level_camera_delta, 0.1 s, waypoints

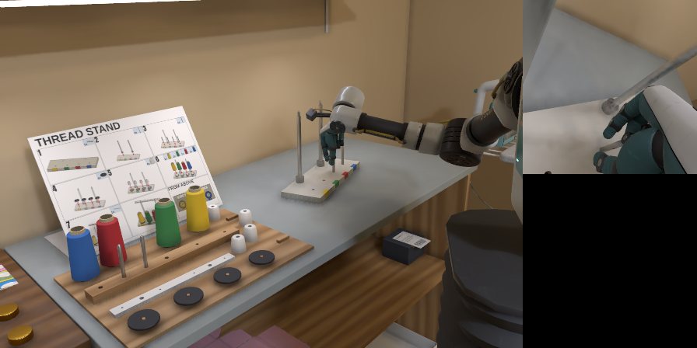R 187 454 1369, 0 100 3, -24 -3 97, 8, tips 15 31 124, 16 63 125, 6 43 73, -10 40 65, -22 39 60. Base. Camera 523, -2 34 94, 100 5 0

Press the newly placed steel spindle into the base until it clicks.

R500486499497500500503t500498500i500502500m500500502r500500502l500500500 B500500500
